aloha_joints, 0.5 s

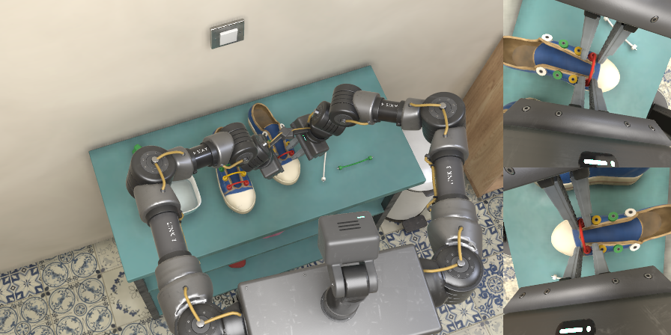R joints 84 23 -105 87 -51 2 48, 567 -87 872, 6 37 -93, 96 24 16, 20. L joints 83 10 -108 90 -44 -14 86, 554 -33 874, 22 -41 -89, -96 -24 -13, 10. Torso joints 774. Base. Camera -175 261 2674, 37 -11 -92, -23 -97 3
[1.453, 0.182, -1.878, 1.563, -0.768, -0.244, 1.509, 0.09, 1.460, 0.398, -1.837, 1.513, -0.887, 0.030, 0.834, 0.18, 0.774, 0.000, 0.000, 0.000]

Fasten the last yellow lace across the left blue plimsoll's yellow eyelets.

[1.484, 0.203, -1.885, 1.609, -0.775, -0.239, 1.538, 0.22, 1.485, 0.425, -1.828, 1.536, -0.906, 0.051, 0.837, 0.14, 0.773, 0.000, 0.000, 0.000]
